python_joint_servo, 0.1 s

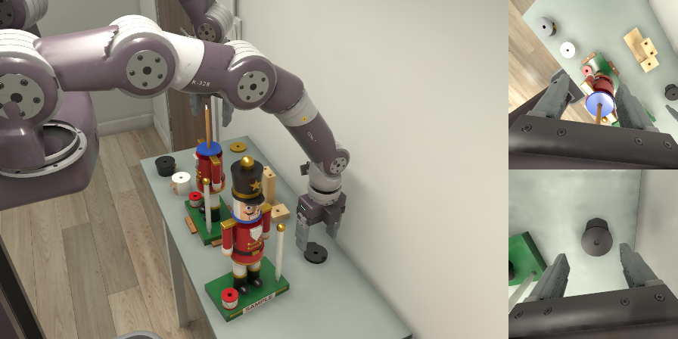R joints 2 87 9 48 0 36 84, 555 -203 63, -2 0 -100, 100 8 -2, 74. L joints -27 21 45 83 -17 37 -97, 408 56 280, 1 19 -98, 67 -73 -14, 67. Torso joints 930. Base. Camera 117 -797 780, 34 73 -59, 91 -42 1
right.servo_j([0.027, 1.522, 0.163, 0.842, -0.003, 0.629, 1.461])
right.gripper.move(0.074)
left.servo_j([-0.471, 0.362, 0.792, 1.444, -0.302, 0.641, -1.687])
left.gripper.move(0.067)
torso.move(0.930)
base.move(0.000, 0.000, 0.000)

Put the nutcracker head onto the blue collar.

right.servo_j([0.023, 1.606, 0.101, 0.802, -0.001, 0.635, 1.464])
left.servo_j([-0.321, 0.481, 0.735, 1.425, -0.124, 0.669, -1.969])
torso.move(0.925)
